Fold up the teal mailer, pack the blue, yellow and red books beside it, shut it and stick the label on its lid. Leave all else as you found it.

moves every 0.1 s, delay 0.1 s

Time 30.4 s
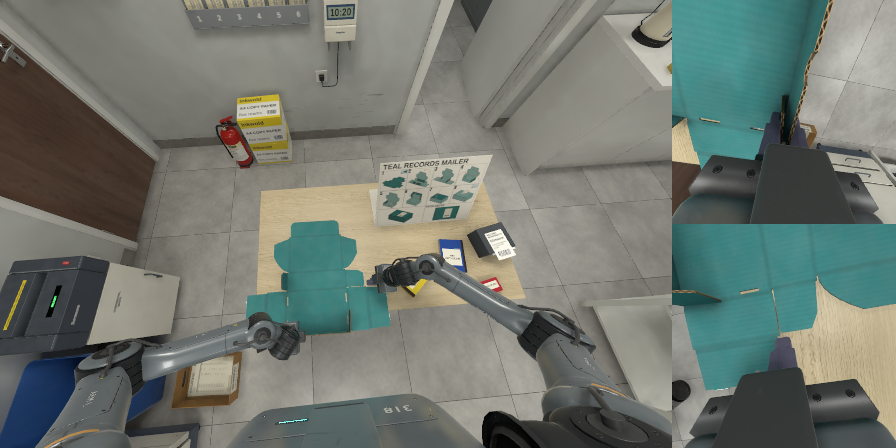C569 R536730282452587496493500600000e614632236 L463729230500600501508501400014e389632221

R503520504 L499461499e495497498
R498514496 L498473499
R500505498
L501500500
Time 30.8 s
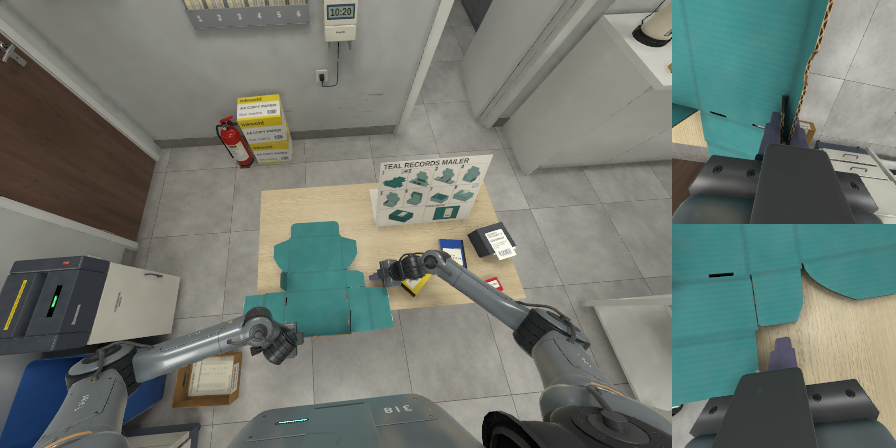C569 R536734282450586496493500600000e612634237 L463720230500600501508501400014e388631221

L500500500
hold
hold
L500496500
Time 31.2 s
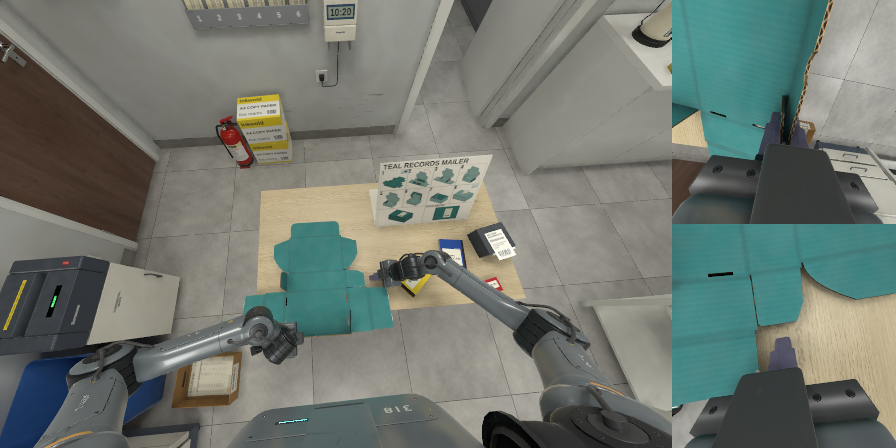C569 R536735281450587496493500600000e612634237 L463719230500600500508500400014e388631221

L501477499499500500500
R497500500 L501460499e506502512
R486500499 L499470501e506500514
R476500499 L499494502e502500506
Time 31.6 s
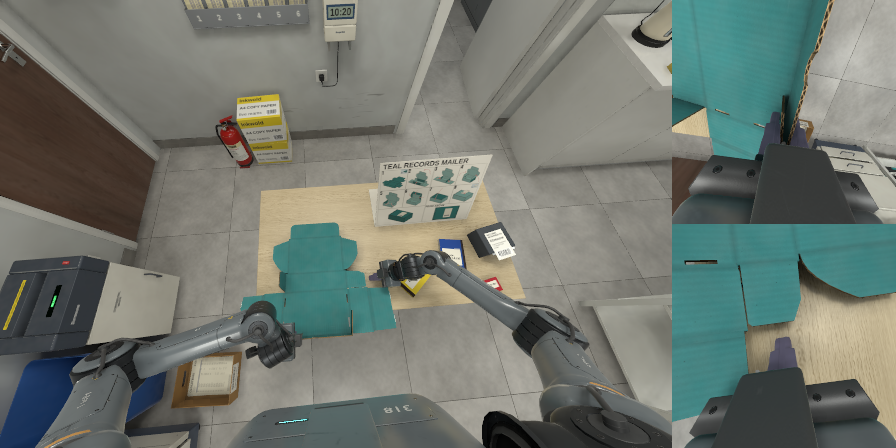C569 R534735281450587496493500600000e610635237 L463708230500600500508500400014e389632223

R480500498 L500523499e496500494
R493499499 L501545498e493498489
R496496499 L501553500e496499493
R491491499 L499548502e502502500
